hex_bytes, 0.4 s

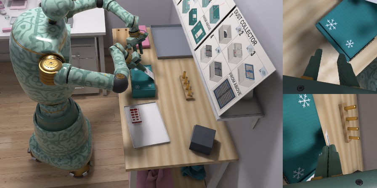R 64 1191 1268, 73 68 8, 68 -73 7, 0. L 38 1202 1420, 23 94 -26, -74 0 -67, 30. Base. Camera 1348, 3 74 67, 100 -4 0

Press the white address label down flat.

80E6AF7DC81279780CFFF9CD89B91666F74863DD7C800800800
